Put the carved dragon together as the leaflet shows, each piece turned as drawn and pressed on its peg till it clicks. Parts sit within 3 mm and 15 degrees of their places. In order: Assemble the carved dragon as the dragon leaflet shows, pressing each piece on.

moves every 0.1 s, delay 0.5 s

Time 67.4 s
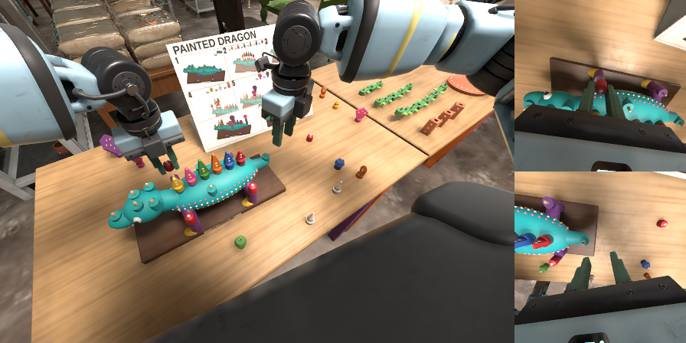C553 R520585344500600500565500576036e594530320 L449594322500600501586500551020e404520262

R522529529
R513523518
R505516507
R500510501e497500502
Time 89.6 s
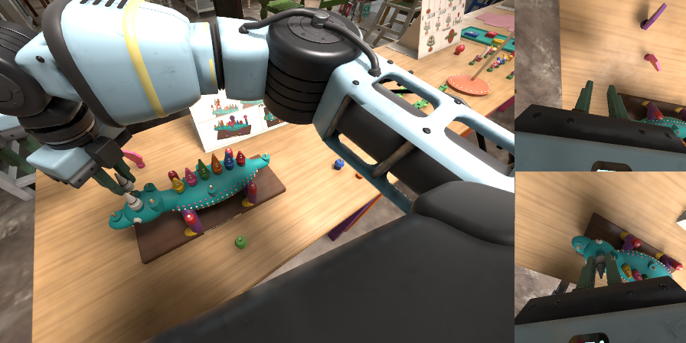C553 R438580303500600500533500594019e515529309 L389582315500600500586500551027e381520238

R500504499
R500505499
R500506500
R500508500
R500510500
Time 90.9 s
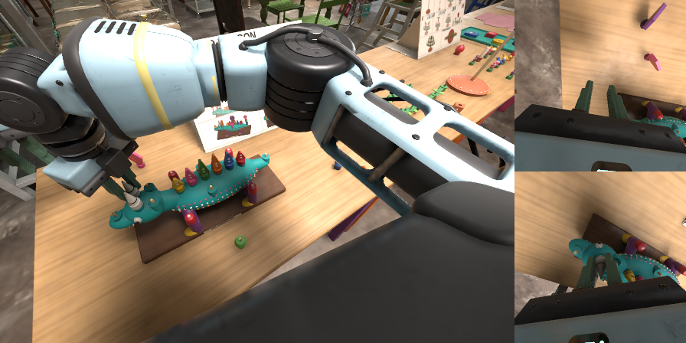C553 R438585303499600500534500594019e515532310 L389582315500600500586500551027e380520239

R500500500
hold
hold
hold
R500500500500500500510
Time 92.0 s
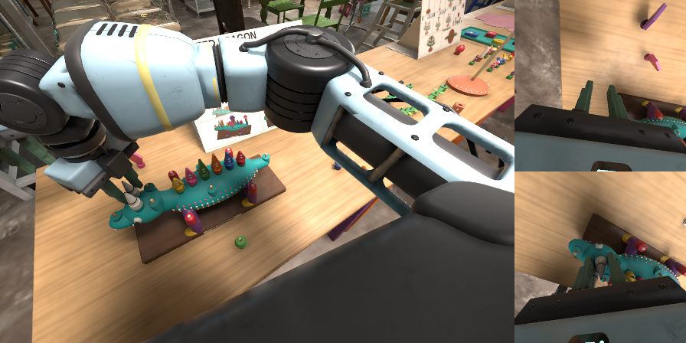C553 R438585302499600500534500594027e515532310 L389582315501600500586499551027e381520238

R531463509500505499500e527479513
R546472512500507499500e542481520
R556483515500509500500
R561493516500510500500
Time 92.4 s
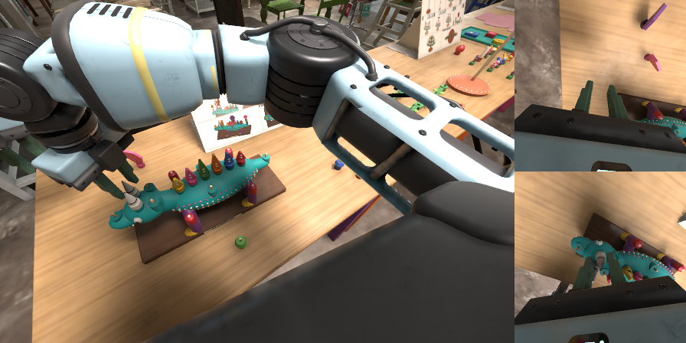C553 R439576303499600500534500594027e516528310 L389582315501600500586499551027e381520238

R562501516499510499500
R561505515499510499500e560504514
R561508515499510499500e562504509
R561511516499510499500
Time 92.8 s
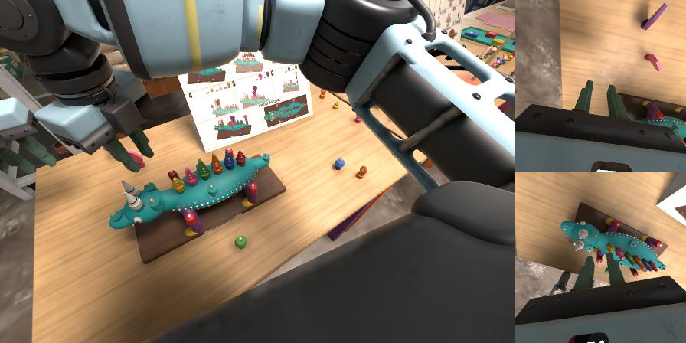C553 R457563308499600501543500590024e533521318 L389582315501600500586499551027e381520238

R561513516500510499500
R561514516500510499500
R560516515499510499500e562512490
R559518515499510500500e560513485
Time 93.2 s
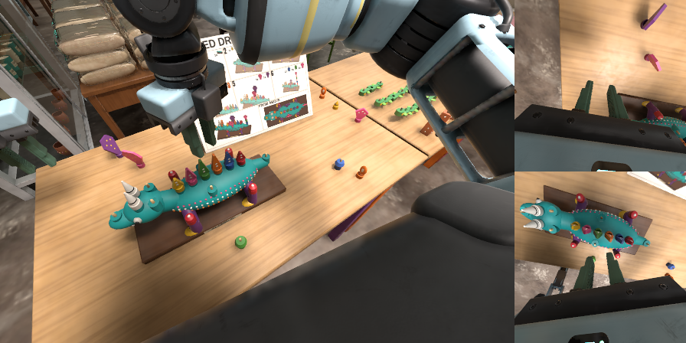C553 R484564314499600501557500582024e560522324 L389582315501600500586499551027e381520238

R559519515500510500500e558513480
R559520515500510499500e555514475
R558520515500509499500e551514472
R557521514500509499500e547514469
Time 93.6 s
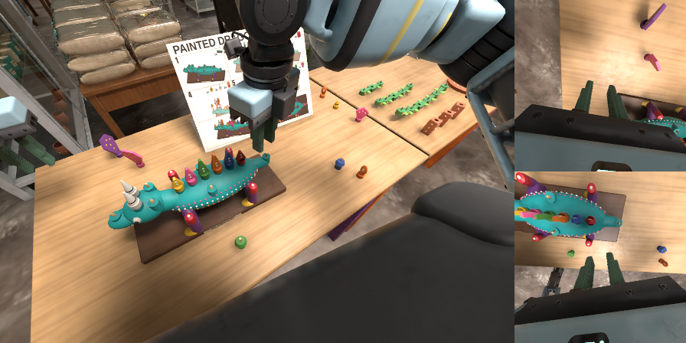C553 R507569320500600501567500574024e580526324 L389581315501600500586499551027e381520238

R556523514500509499500e543511467
R556524515500509500500
R555527514500509500500
R553529513500509499500
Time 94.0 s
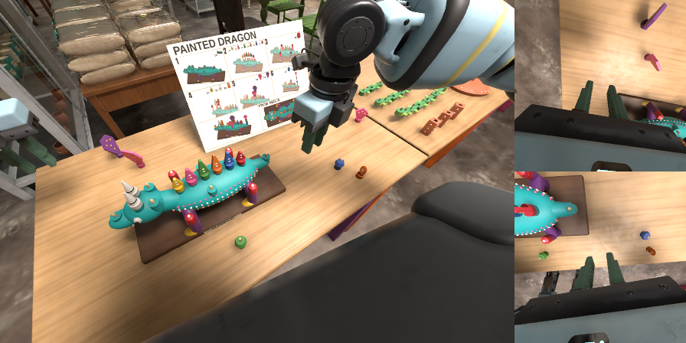C553 R536579328500600500578500562024e611534312 L389582315501600500586499551027e381520238

R544530512500507499500
R531528508500505500500
R517522504500503500500
R506514502
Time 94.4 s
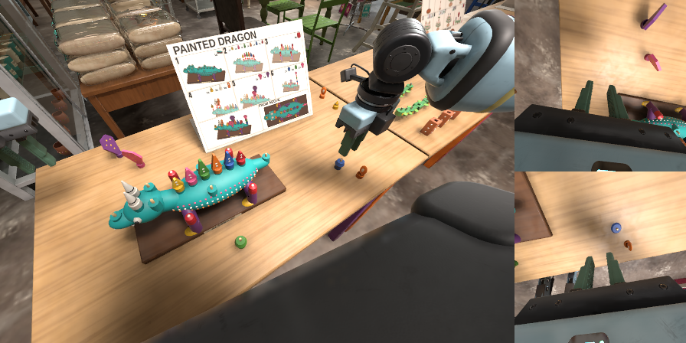C553 R558588333500600500585500552024e625538301 L389582315501600500586499551027e381520238

R500507501
R499504500
hold
hold
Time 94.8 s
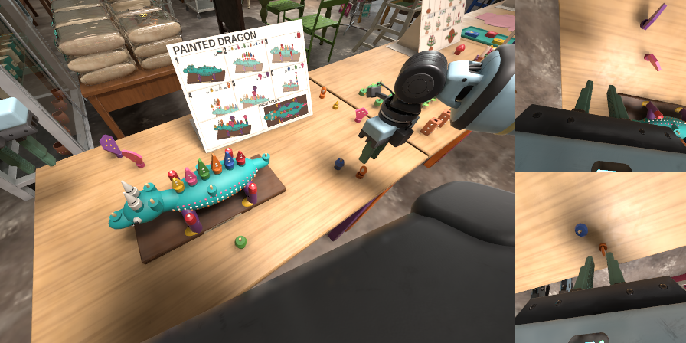C553 R575601338500600500590500543024e634541289 L389582315501600500586499551027e381520238

hold
R500510500500501500500
R500521499
R500524499
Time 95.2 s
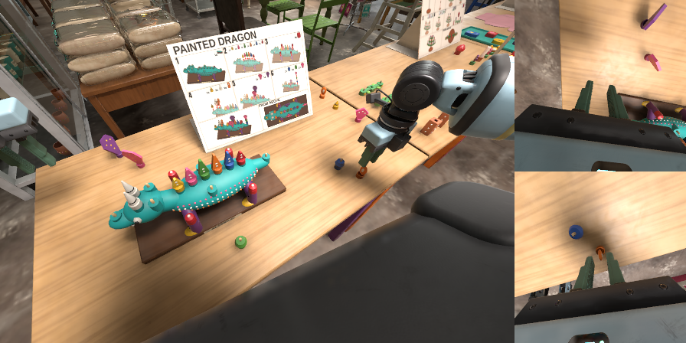C553 R576604338500600500590500543024e634542289 L389582315501600500586499551027e381520238

R500520500
R500513500
R500507500501500500477
hold
hold
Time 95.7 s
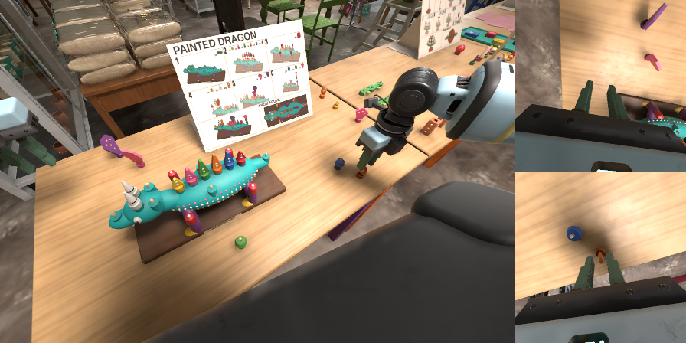C553 R575610338500600500591500542024e634543290 L389582315501600500586500551027e381520238

hold
R500498500
R498487499
R494474497
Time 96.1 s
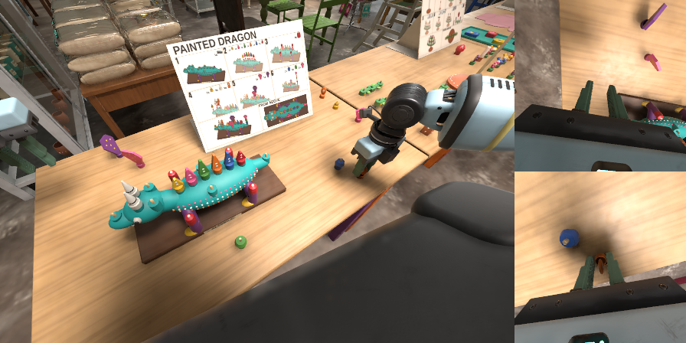C553 R575615338500600500591500543010e633543290 L389582315501600500586500551027e381520238

R484462492
R476456489
R476462489e492491512
R482473491
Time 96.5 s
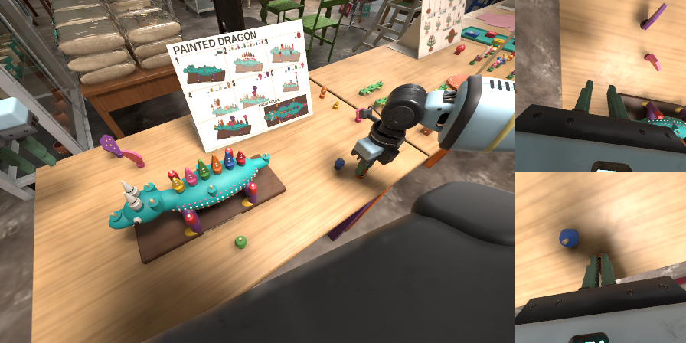C553 R575614338500600500591500542006e633543290 L389582315501600500586500551027e381520238

R490487495
R497496498
hold
hold
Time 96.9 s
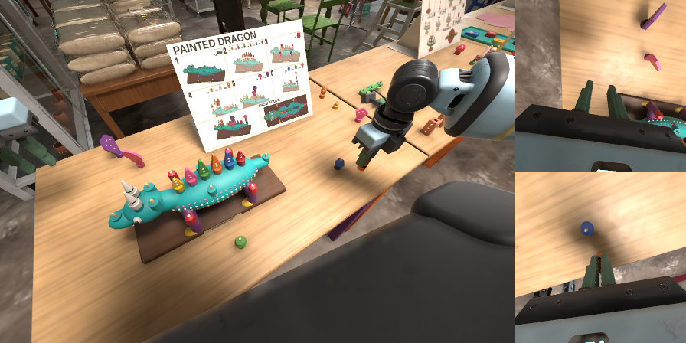C553 R569600335500600501591499542006e633541291 L389582315501600500586500551027e381520238

B500500501
B502496508
B506489520
B510482534
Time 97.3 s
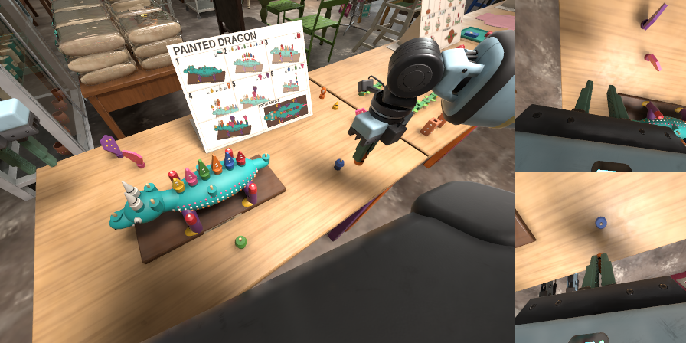C553 R564593332500600500590500543006e631540294 L389582315501600500586500551027e381520238

R501502502 B514476546
B517471555
B518469560
B518469560
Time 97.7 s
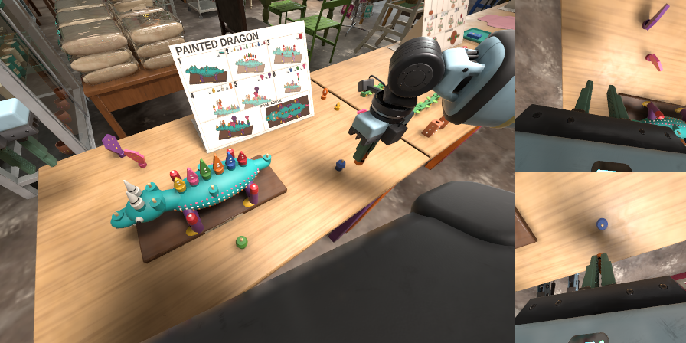C553 R564593332500600501591499543006e631540294 L389582315501600500586499551027e381520239

B517471557
B514475549
B511480540
B508486527
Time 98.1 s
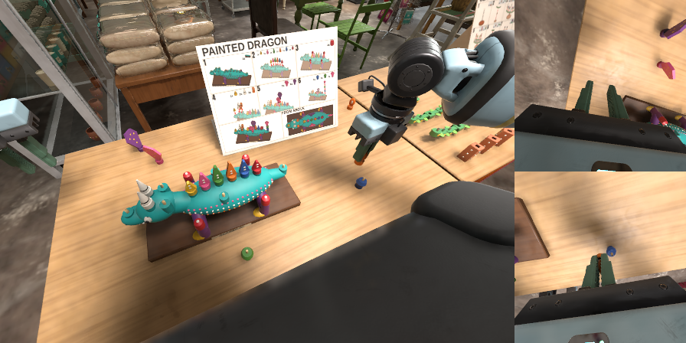C553 R564593332500600500590500543006e631540294 L389582315500600500586499551027e381520238

B504494512
hold
hold
hold
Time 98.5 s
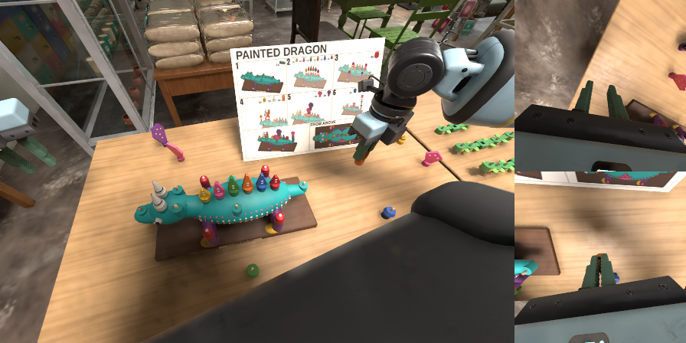C553 R564593332500600500591500543006e630540294 L389582315500600500586500551027e380520238

hold
hold
hold
hold
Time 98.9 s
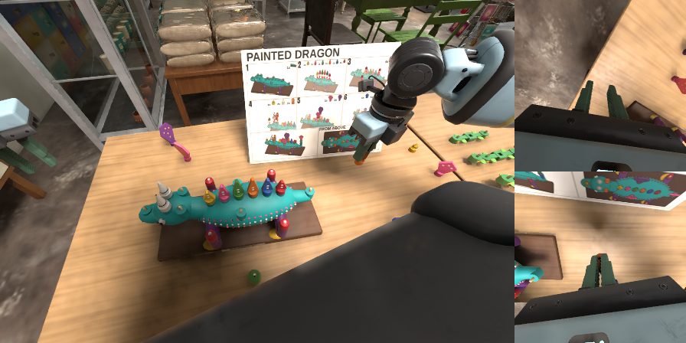C553 R564593332500600501590500543006e631540294 L389582315501600500586499551027e381520239

R491489497500497500500
R480477493500492500500
R463471487500487500500
R450471481500482500500
R444474479500479500500e459486537
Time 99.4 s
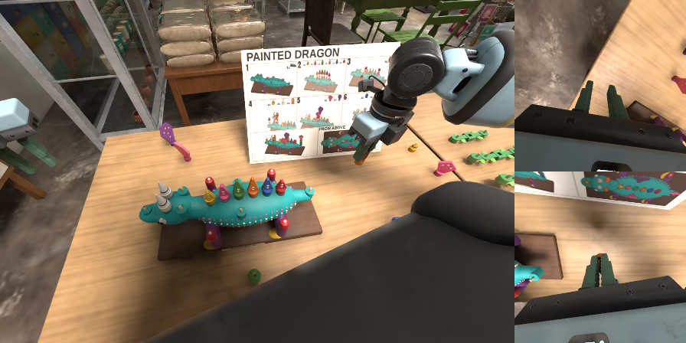C553 R564593332500600500590500543006e631540294 L389582315501600500586500551027e381520238

R442478478499478500500e453484536
R440480477499478500500e447485535
R439482477500478501500e441486530
R438484477500478501500e438485525
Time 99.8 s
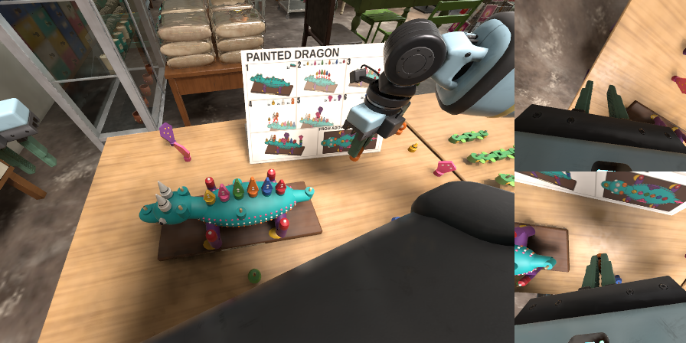C553 R552583328500600501583499555006e622537303 L389582315500600500586500551027e381520238

R438486477500478500500
R438488477500477500500
R438490477499477501500
R438495477499477501500e433494502
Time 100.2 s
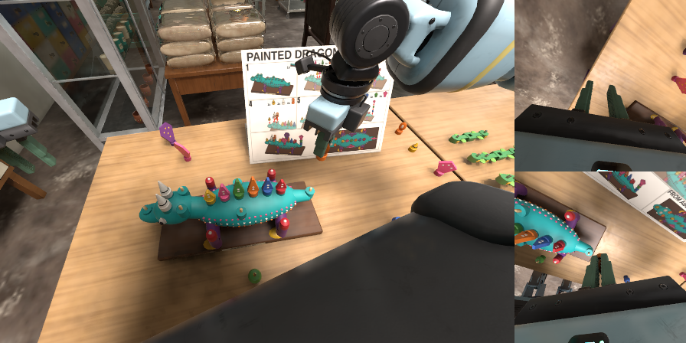C553 R527574318500600500560499580006e599530318 L389582315500600500586500551027e381520238

R438499477500477501500e433495496
R439505477500478501500e438500492
R443513478500479501500e443505489
R458521485501484501500
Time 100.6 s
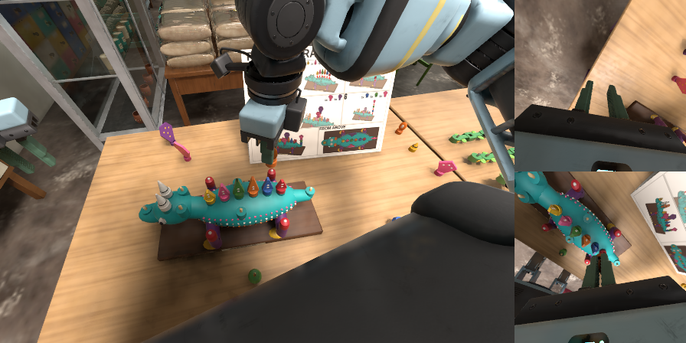C553 R500567308501600500530499595006e569525325 L389582315500600500586500551027e381520238

R475527491501490501500
R490522497500496501500
R497513500
R500506501
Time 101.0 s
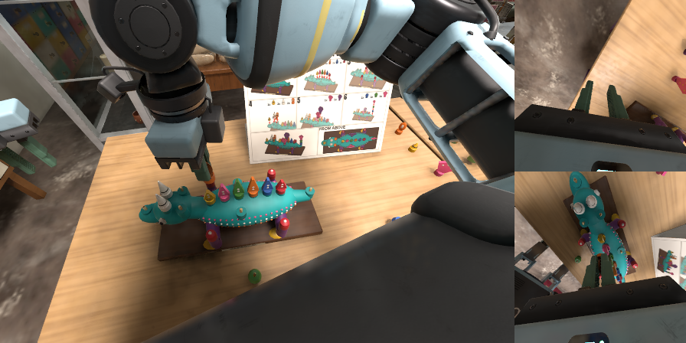C553 R476567299501600499500501600006e547524323 L389582315500600500586500551027e381520238

R500504500
hold
R501501500
hold
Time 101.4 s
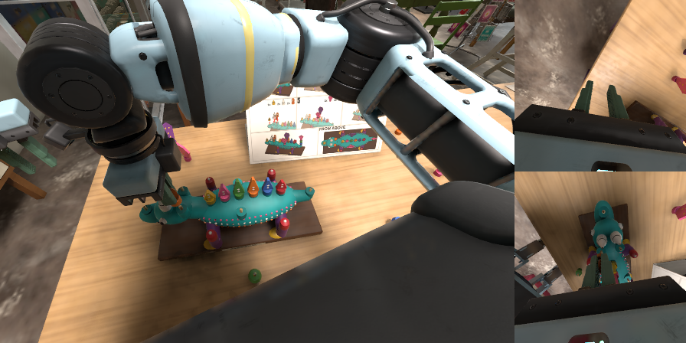C553 R463577294500600500483500599006e535530320 L389582315501600500586500551027e381520238

hold
R500504500 Le500503500
R501507501
R501509500
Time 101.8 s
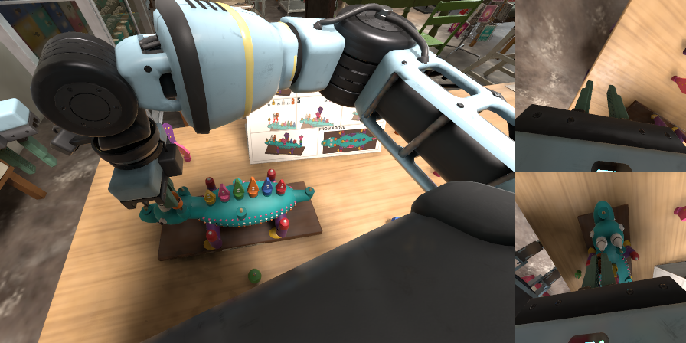C553 R463579294500600500483500599006e535530320 L389582315501600500586500551027e381520238

R500509500
R500513500
R500513500
R501510500
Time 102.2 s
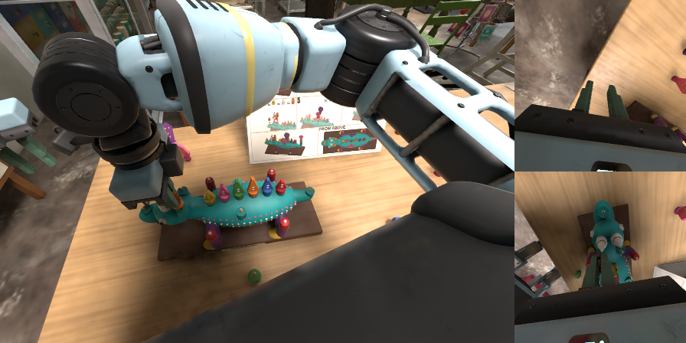C553 R463579294500600500483500599006e535531320 L389581315501600500586500551027e381520238

R501509500
R501505500
R501502500
R501501500
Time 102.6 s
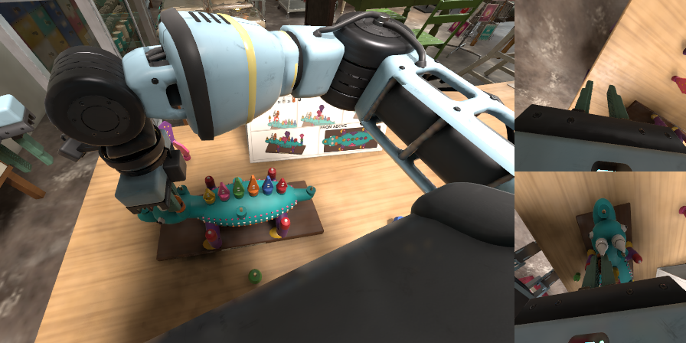C553 R463582294500600500483500599006e535532321 L389580315500600500586500551027e381519238

hold
hold
R501501500500500500512
hold
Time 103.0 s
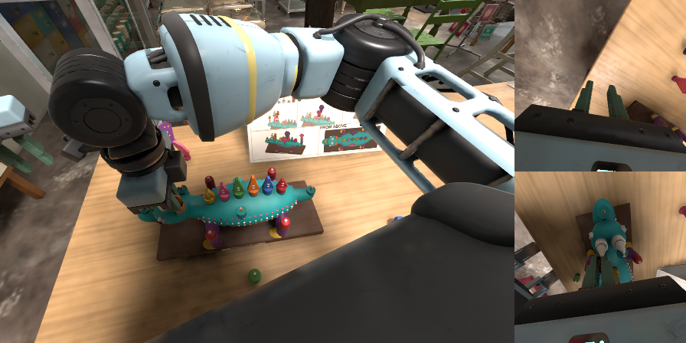C553 R463582294499600500483500599006e535532321 L389580315501600500586499551027e381519238

hold
hold
R500494500
R501482501
R508473504500500500518
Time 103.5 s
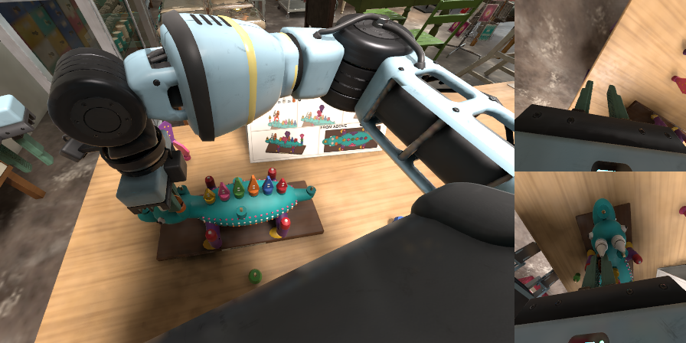C553 R463582294499600500483500599014e535532321 L389580315501600500586499551027e381519238

R520473509500501500500
R535478515e535488509
R549486521500501499500e549493510
R556493524e557499509
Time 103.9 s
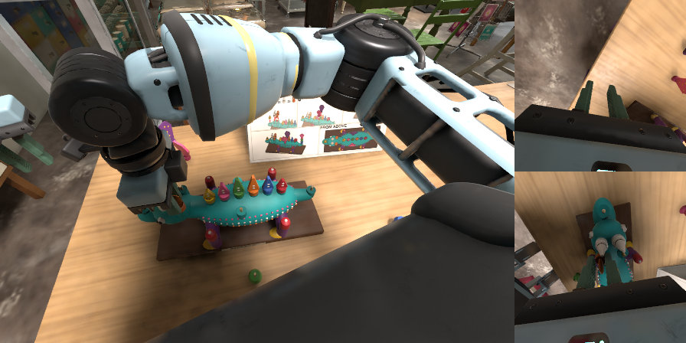C553 R464580294500600500483500599018e536531320 L389580315501600500586500551027e381519238

R558499525499501500500e562505506
R557502524e562507501
R558504524500501499500e562507496
R559505525500501499500
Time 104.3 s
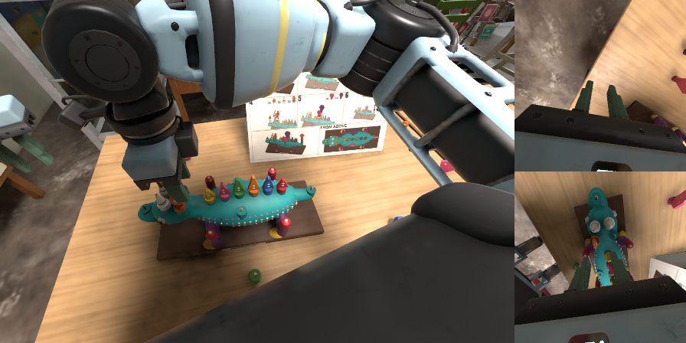C553 R475570299499600501484499599036e550527324 L389580315501600500586499551027e381519238

R558507525
R557508524500501499500
R557509524500502499500
R557510525e553507472
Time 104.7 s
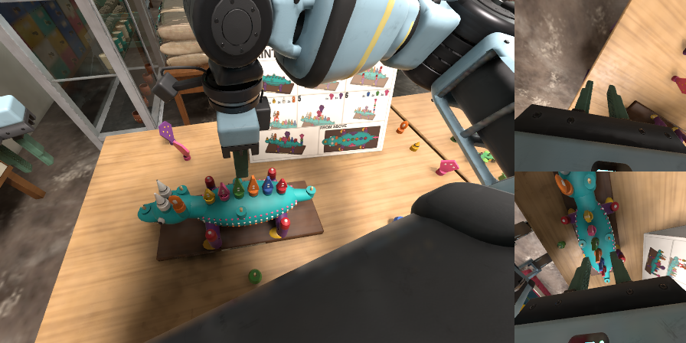C553 R500569309499600500486500599036e578529324 L389580315501600500586499551027e381519238

R558511525
R557511524500501500500
R556512524
R556513525500501499500
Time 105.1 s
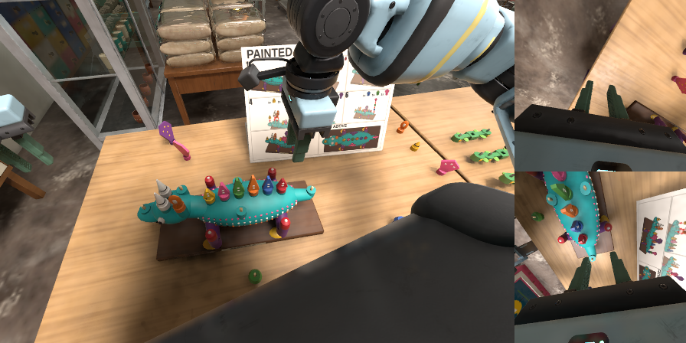C553 R525572320500600500487500599036e603534316 L389580315501600500586499551027e381519238

R556513524500501499500
R557514524
R557515524501501500500
R556516524501502500500
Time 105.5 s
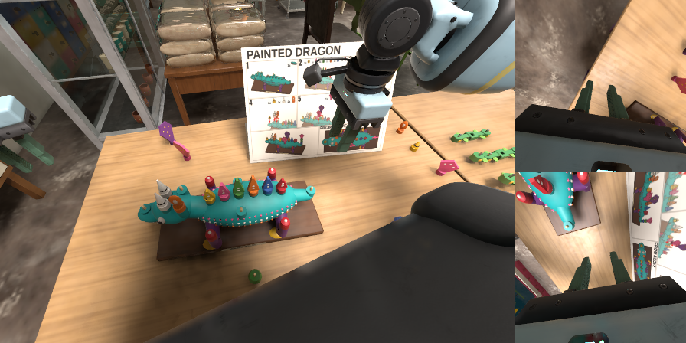C553 R551577331499600500489500599036e623538302 L389580315501600500586499551027e381519238

R555516524
R556517524500501499500
R555518524
R554520524500501499500
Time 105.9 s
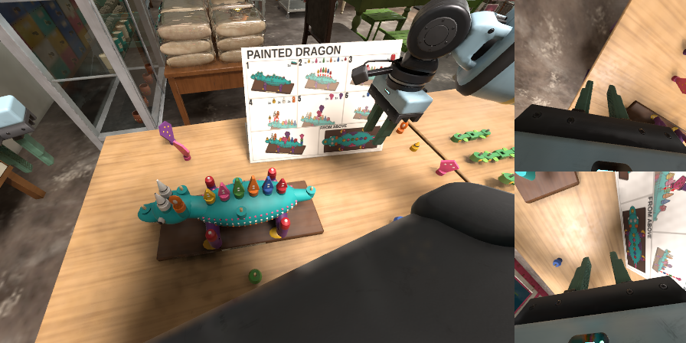C553 R575583341500600500490500599036e633540290 L389580315501600500586499551027e381519238

R552522523
R546524521501501500500
R535525516
R522522510
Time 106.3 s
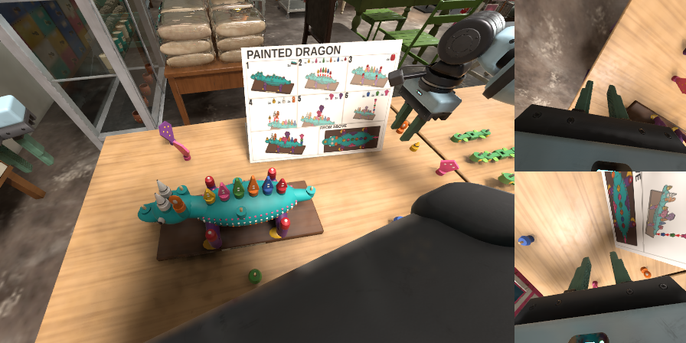C553 R600590352500600499492501600036e637540284 L389580315501600500586499551027e381519238

R508515504
R500509501
R498505500
hold
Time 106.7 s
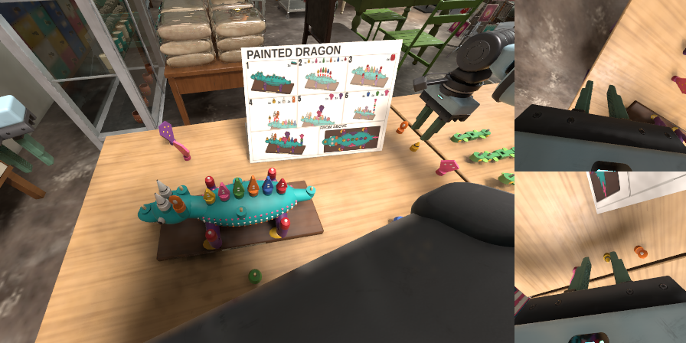C553 R622600361500600500493500600036e636542286 L389580315501600500586499551027e381519238

hold
hold
R499511500
R499521500
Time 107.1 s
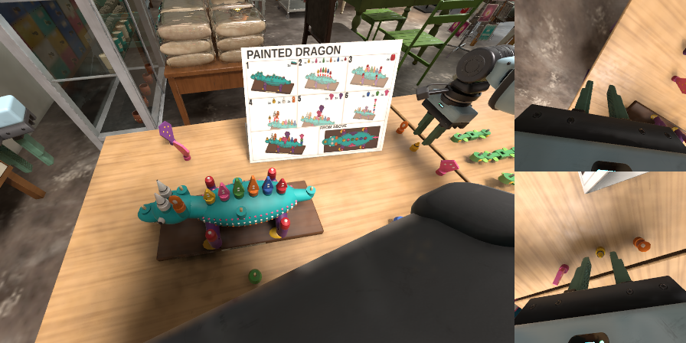C553 R626606362500600500493500600036e636542287 L389580315501600500586499551027e381519238

R500522500
R501517500
R500511500
R500506500500501500464
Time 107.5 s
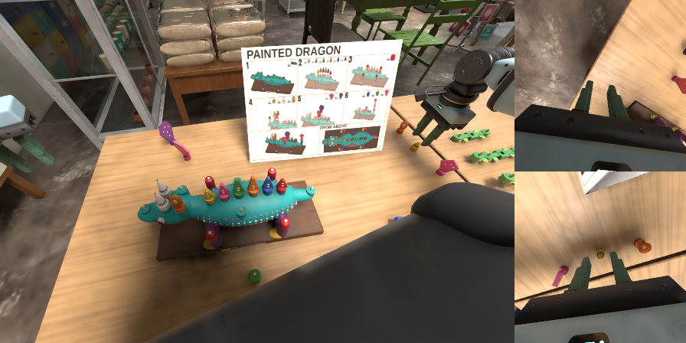C553 R625607363500600500493500600036e635543287 L389580315501600500586499551027e381519238

hold
R500501500500500500500
hold
R499498499
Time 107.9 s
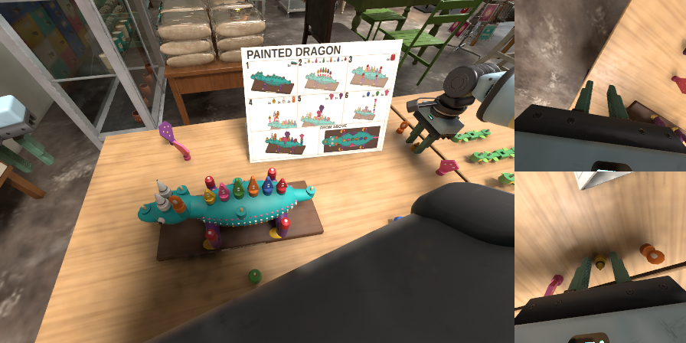C553 R625615362500600500493500600036e635544288 L389580315501600500586500551027e381519238

R494488498
R487477496
R472470490
R457467484
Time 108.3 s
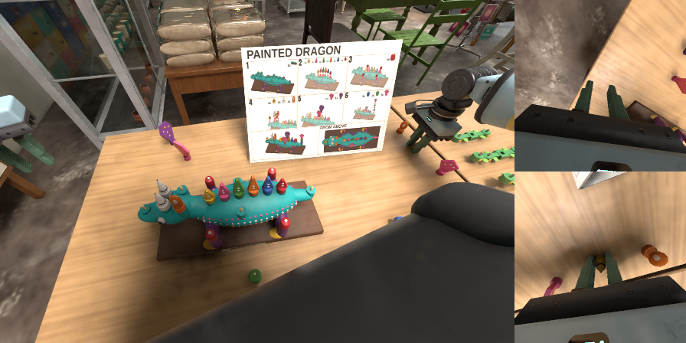C553 R625616363500600500494500600020e634545288 L389580315501600500586499551027e381519238

R447467481
R445469480499501500500
R443471479
R443473480499501501500
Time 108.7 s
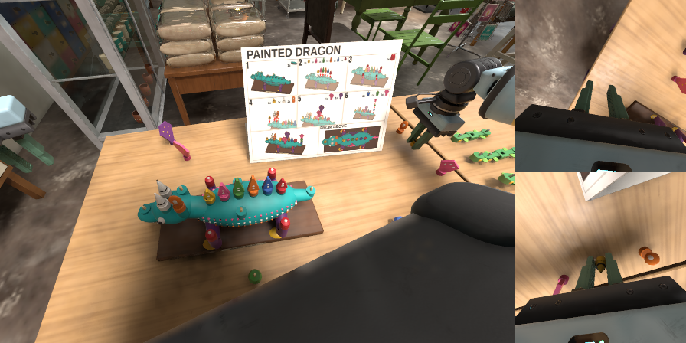C553 R619608360500600500494500600020e636543286 L389580315501600500586500551027e381519238

R441474479
R441475479e485497523
R441475479500501500500e480497526
R441476479e475498530
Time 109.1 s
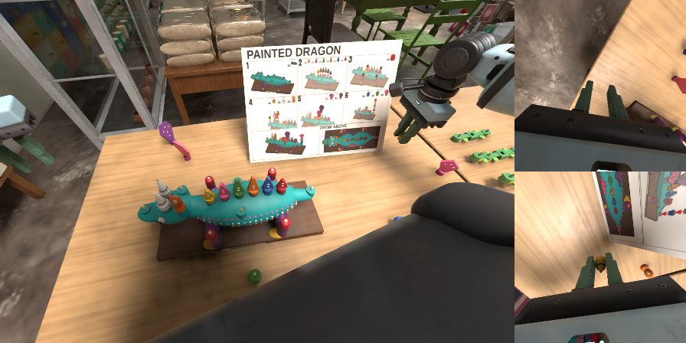C553 R596594352501600500495500600020e636541286 L389580315501600500586500551027e381519238

R441479478
R441479479
R440479478499501501500
R441480478
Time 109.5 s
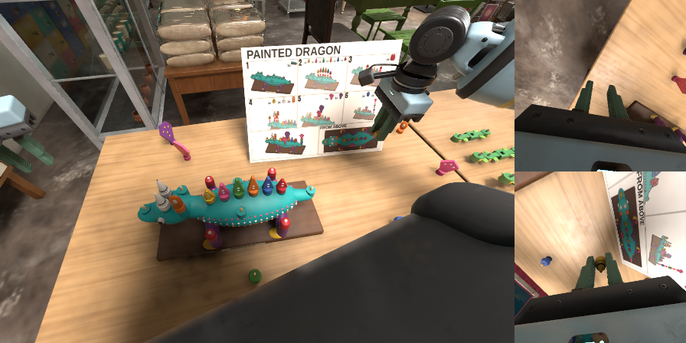C553 R573584344501600500496500600020e632541292 L389580315500600500586500551027e381519238

R440482478500501500500e452482529
R439483478e450474525
R440484478e449472520
R440485478e444476516 Le500500499
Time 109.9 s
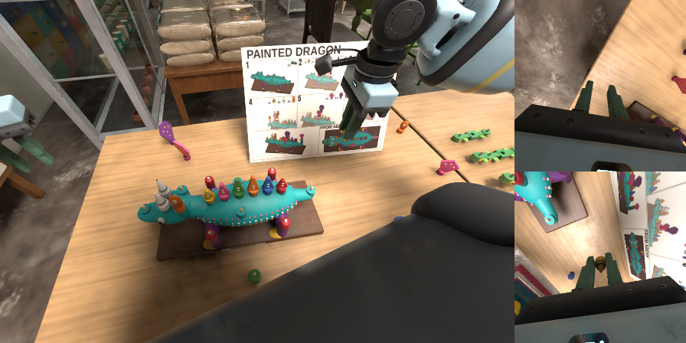C553 R544574333500600500497500600020e614540310 L389580315500600500586500551027e381519238

R440487479500501501500e440482512
R439489478e439485507
R438490477500501501500
R439494477500501500500
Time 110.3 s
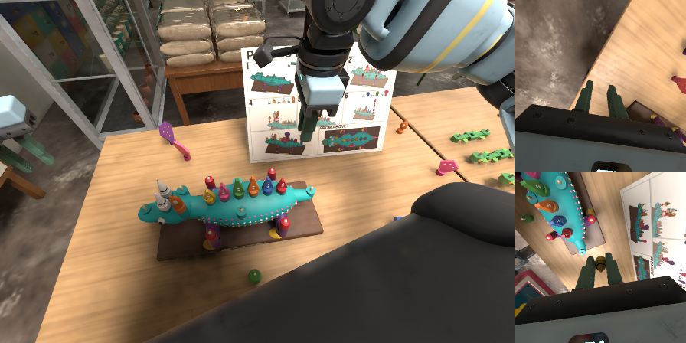C553 R518566323501600500498500600020e592531321 L389581315501600500586500551027e381519238

R438496478
R438501478e439494488
R438508478501501501500e442497484
R441516479e445503481
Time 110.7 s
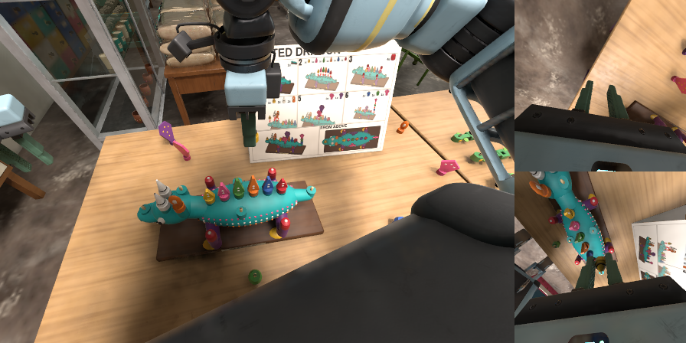C553 R491560313501600500499500600020e565522324 L389580314501600500586500551027e381518238

R447529481e450514481
R455538485e460519483
R471543490e474521489
R486540496
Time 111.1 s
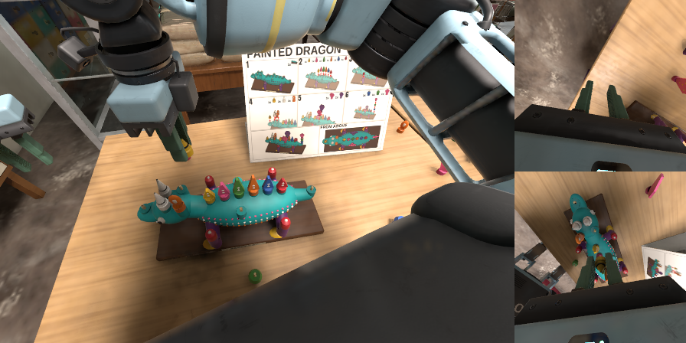C553 R464561304501600500500500600020e537521319 L389580315500600500586499551027e381519238

R496528500
R500515500
R501507500
R500505500
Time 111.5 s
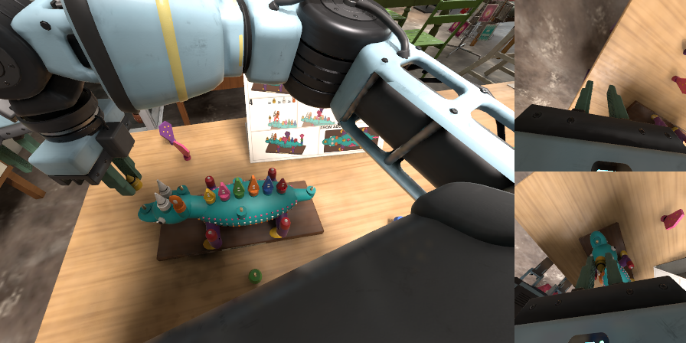C553 R445576297501600500500500600020e520528312 L389580315501600500586499551027e381519238

hold
hold
hold
R500503500
